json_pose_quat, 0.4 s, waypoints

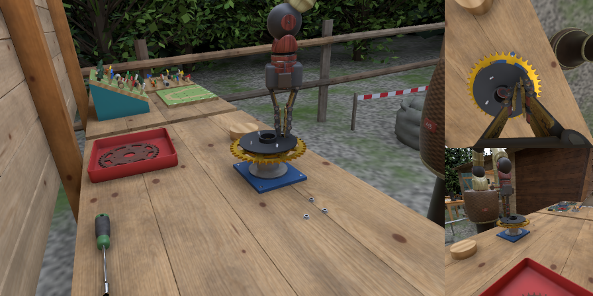R 644 99 129, 1 0 -100, -100 1 -1, 7. Base. Camera 715 882 435, 12 -90 -41, -99 -10 -8
{"arm": {"position": [0.644, 0.099, 0.129], "rotation": [0.002, -0.704, 0.710, -0.004], "gripper": 0.007}, "base": [0.000, 0.000, 0.000]}

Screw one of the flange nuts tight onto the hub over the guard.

{"arm": {"position": [0.643, 0.097, 0.128], "rotation": [0.002, -0.300, 0.954, -0.004], "gripper": 0.000}}
